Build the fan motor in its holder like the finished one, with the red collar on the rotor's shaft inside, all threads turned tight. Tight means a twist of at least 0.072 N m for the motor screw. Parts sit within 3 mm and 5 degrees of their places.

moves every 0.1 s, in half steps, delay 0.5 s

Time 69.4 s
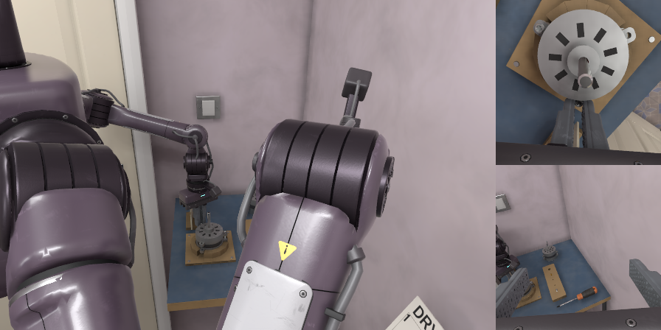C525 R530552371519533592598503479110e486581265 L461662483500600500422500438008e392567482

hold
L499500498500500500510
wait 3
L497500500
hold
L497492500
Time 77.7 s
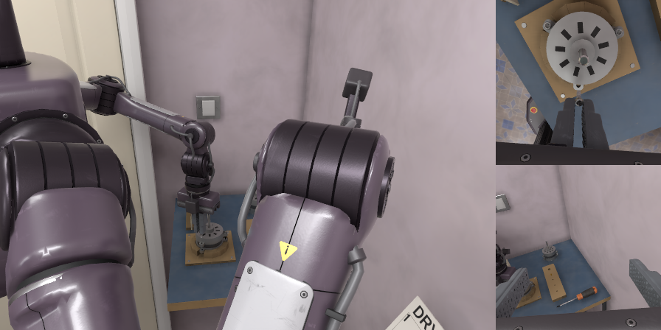C525 R530552371519533592598503479110e486581265 L465652460499600500593500463008e400558483

L497514500
hold
L499500498
hold
hold
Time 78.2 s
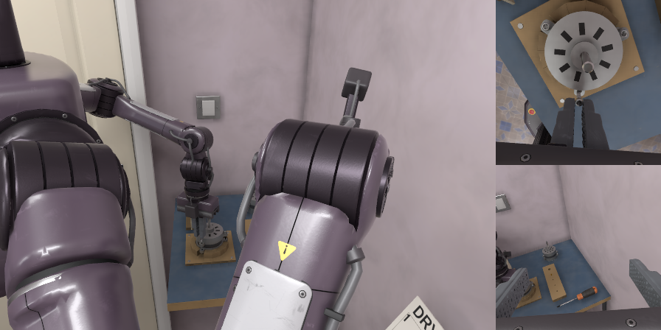C525 R530552371519533592598503479110e486581265 L464656460501600499593499463008e399560483

hold
hold
hold
L500500500
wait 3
L497506500
L497516500
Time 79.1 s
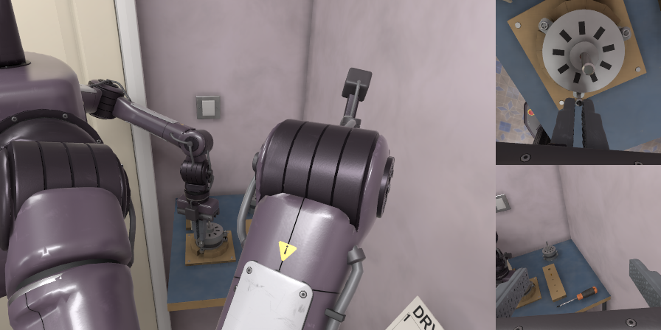C525 R530552371519533592598503479110e486581265 L464658460501600499593499463008e399561483

L497518500
L497516500
L497514500
L497510500
hold
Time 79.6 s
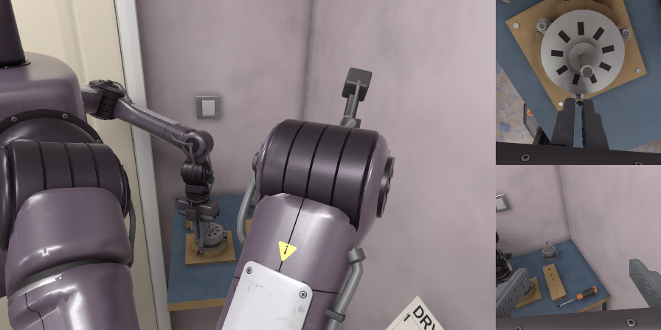C525 R530552371519533592598503479110e486581265 L465659460501600499593499463008e399561483

hold
L499500498500500500510
hold
hold
hold
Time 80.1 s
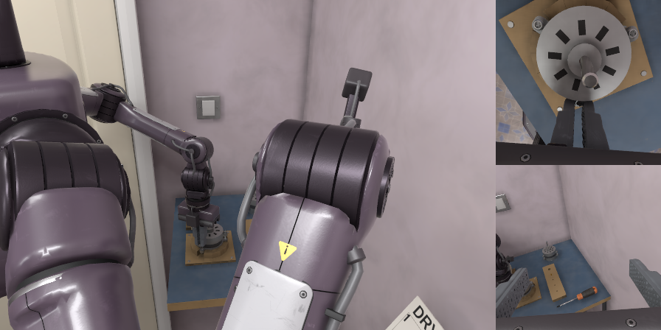C525 R530552371519533592598503479110e486581265 L465663460501600499593499463008e400563482

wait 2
R497500500500500500460 L497496500
R498510507498504501460 L496484501
R501522517497508503460 L498468501499498498532
R506544533494514505500 L507444505495488497500
R511564545490520510500 L514426512489474499500
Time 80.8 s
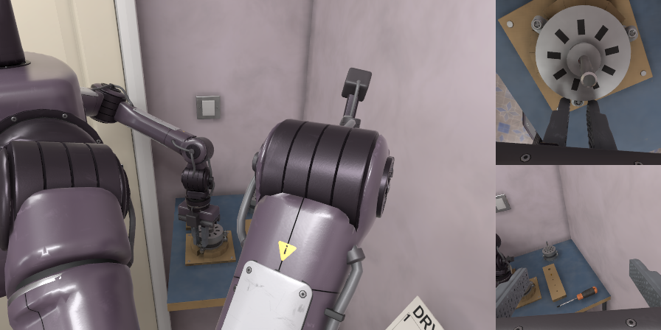C525 R530552371519533592598503479110e486581265 L465663460501600499593499463018e400563482

R513574554489524512460 L527416517480458501500e499466508
R514576556488526510460 L533414522476448502500e505452509
R512564544491522508470 L531428519478454502500e508454507
R507548531495516507500 L521446514483466504500e510466502
R503540526495514507500 L516454510485470504500e511470501
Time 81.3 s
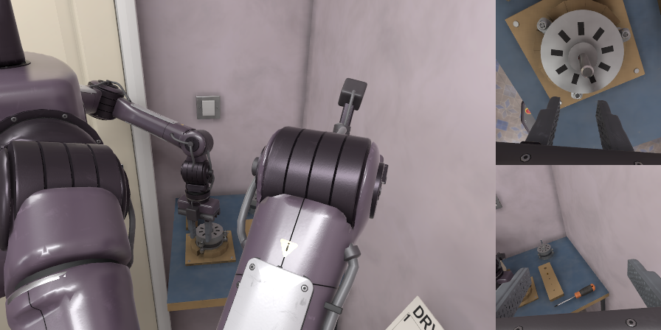C525 R531558375524537590596505473099e486580264 L466656460502600497594497467046e398561483

R506538523494514505500e545456518 L518454509487470503500e511468501
R509544524494516505500e537516540 L520450512485470504500e516468500
R507548528493516508500 L521446514482468507500e520466499
R503550533492514509500 L524444514481466508500e522468495
R503560542492518509500 L529434517478458510500e526458494
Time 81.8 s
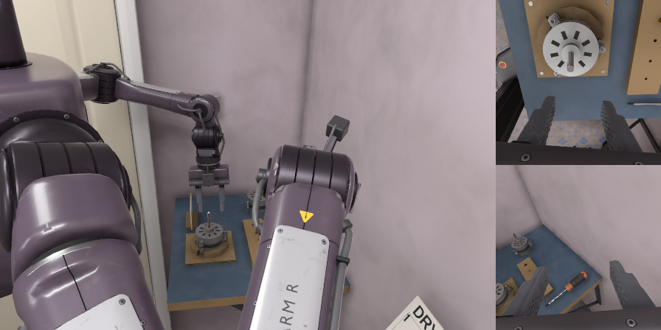C525 R535577389537547580588510453060e496567263 L474636465505598480600497507050e399550485

R502574550489524509500 L532420521473450514500e532448489
R500582554488526510500e511572604 L536408522469448519500e549444484
R495580555487526513500e503556600 L537406524466448522500e558444474
R493580552487526513500e495552596 L537408524468450523500e572444465
R490582552489526512500 L536412522467452526500e588444450
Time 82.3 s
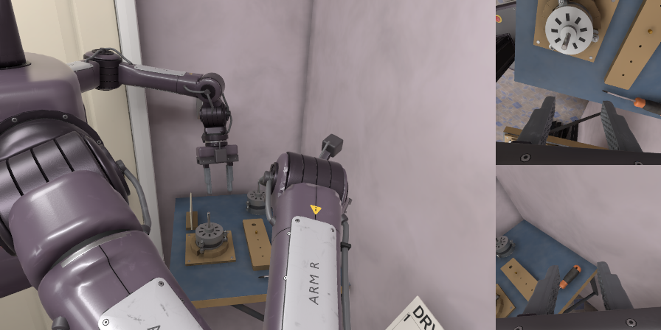C525 R538589397545555571579512440040e505572275 L480621469508594467592505538050e402541485

R489580550489526512500 L537412517469454528500e598450437
R487576544489524512500 L535416515472460525500e587462436
R484574544489524512500 L527430512476468522500e554480459
R480576549489526512500 L513452507483480517500e520492484
R477576552490526510500 L503474503488488510500e502500496
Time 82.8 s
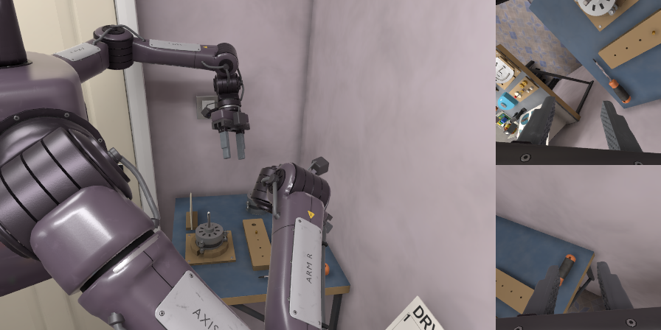C525 R538612412553567552561512422040e507591301 L490597476512583446560537571050e414525480

R479578553489526512500
R479576550489526512500
R479572548490524510500 L499500496
R485560535492520509500
R489540522495512507500
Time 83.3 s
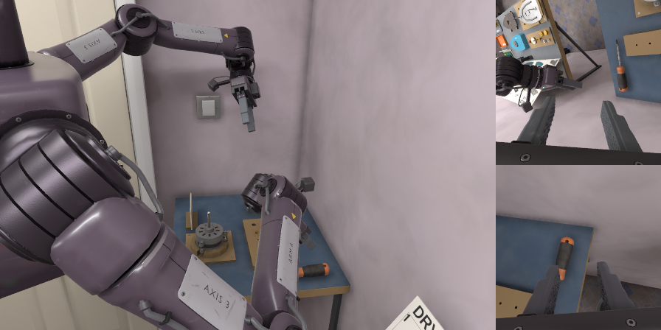C525 R535634426554578530539508408040e504598324 L500577481516572432524564573050e429515468

R495520509498506504500
R498504501
hold
hold
hold
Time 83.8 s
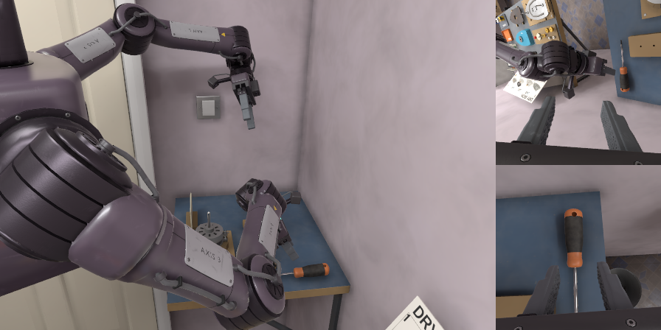C525 R530655441551586509516501401040e497597348 L500576482516570430521566572050e428515468

hold
L498500494
R498498494 L498500491
hold
hold
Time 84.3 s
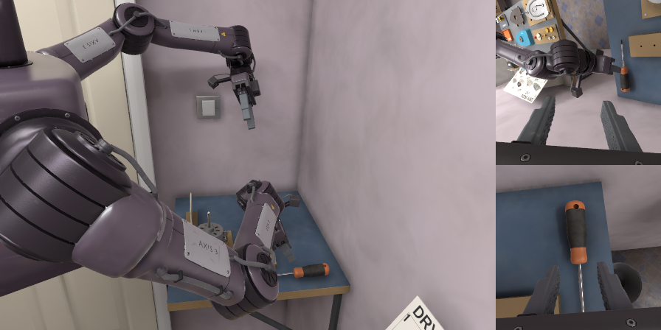C525 R529657442549587507513500401040e496596351 L500576482516570430521566572050e428515468

hold
R500498497
R500500497
R503508497
R507522499 L499498493
R514540502
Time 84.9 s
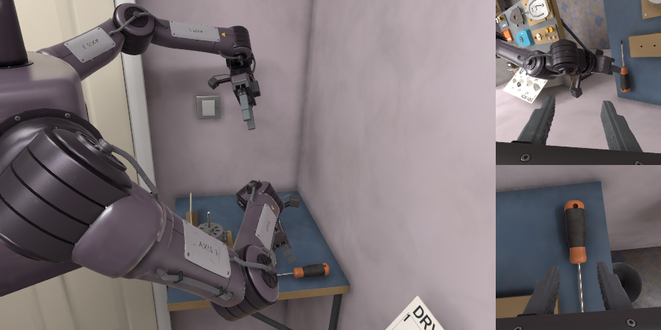C525 R529657442549587507513500401040e496596351 L500576481516570430521566572050e428515469

R520554502
R523552500
R521542501
R519530498
R513522497502500499460
R506512498
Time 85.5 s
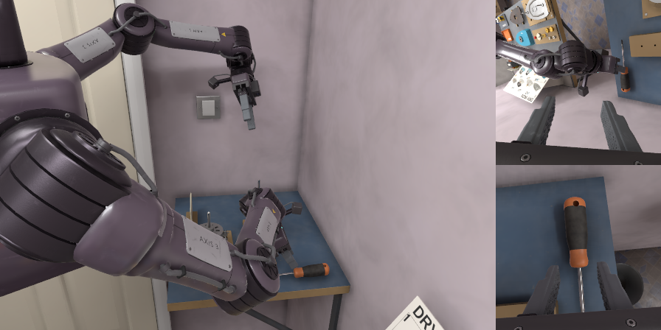C525 R532665443549587507513500401040e496595352 L500576481516570430521566572050e428515469

R502500496
hold
hold
hold
hold
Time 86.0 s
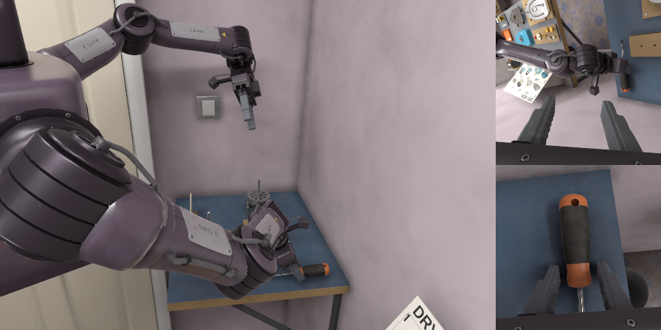C525 R537675444550586507513500401040e495592358 L500576481516570430521566572050e428515469

R497488497
R497474497500498500500
R496456495500494500500
R492438493503488500500
R481430492509470498500
R470428488513452494500
R463428486515444490500
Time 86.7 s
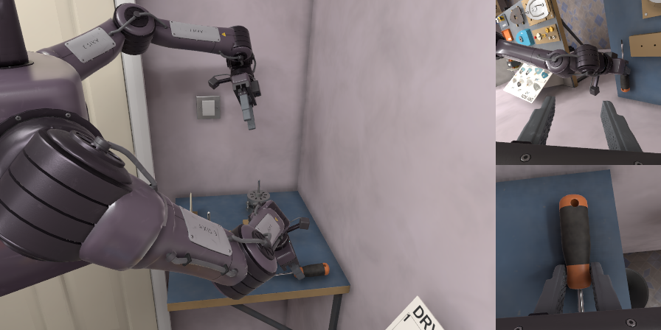C525 R537674444550586507513500401026e495592358 L500576481516570430521566572050e428515469

R460428489517442489500e547478418
R458428490519444485500e547468421
R460428491519444482500
R460428489518446478500
R459426487521448475500 L496500495
